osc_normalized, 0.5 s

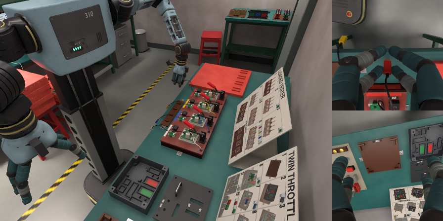R 417 -359 339, 0 0 -100, 0 100 0, 112, tips 19 -66 131, 19 66 131, -19 66 131, -19 -66 131. L 220 456 74, -13 -2 -99, -14 99 -1, 3, tips 18 9 131, 19 -10 131, -19 -14 132, -19 13 133. Base. Camera 787 -400 707, -48 60 -64, 81 59 -5

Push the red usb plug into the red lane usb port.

[0.000, 0.000, 0.000, 0.000, 0.000, 0.000, -1.00, 0.000, 0.000, 0.000, 0.000, 0.000, 0.000, 0.000, 0.000, 0.000, 0.000, 0.000, 0.000, 0.353, 0.130, 0.071, 0.101, -0.481, 0.025, 0.95, 0.000, 0.000, 0.000, 0.000, 0.000, 0.000, 0.000, 0.027, -0.007, 0.000, -0.025, -0.010, 0.000, 0.000, 0.000]
